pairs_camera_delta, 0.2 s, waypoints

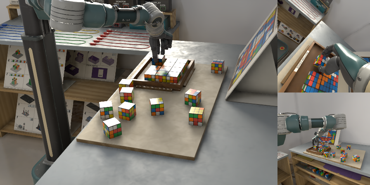R 75 -140 1523, 5 89 46, 34 -45 82, 38, tips 15 20 124, 24 73 126, 7 73 125, -10 42 56, -22 42 51. Base. Camera 657, -6 -89 -46

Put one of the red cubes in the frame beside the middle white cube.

position x=+5 y=+14 z=+6 rotation rx=+0.0 ry=+0.1 rz=-0.1 grip=-15 thumb thumb_x=+1 thumb_y=+12 thumb_z=-2 index index_x=+0 index_y=-6 index_z=-1 middle middle_x=+0 middle_y=-5 middle_z=-1 ring ring_x=+0 ring_y=+0 ring_z=+0 little little_x=+0 little_y=+0 little_z=+0 | base forward=+0 left=+0 turn_left=+0.0
